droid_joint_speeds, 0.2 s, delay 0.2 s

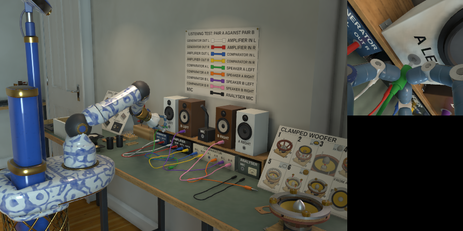R joints 8 64 57 90 51 -57 -13, 729 241 138, 85 0 -53, 26 -87 42, 11, tips 0 -15 132, 9 5 129, -13 7 132. Torso joints 528. Base. Camera -595 -1412 642, 63 75 -20, 77 -64 0

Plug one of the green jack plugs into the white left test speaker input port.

[-0.02, 0.01, -0.01, -0.08, 0.03, 0.04, -0.06, 1.00, 0.000, 0.005, -0.005, -0.012, -0.005, -0.007, 0.009, -0.006, -0.010, 0.000, 0.000, 0.000, 0.00]
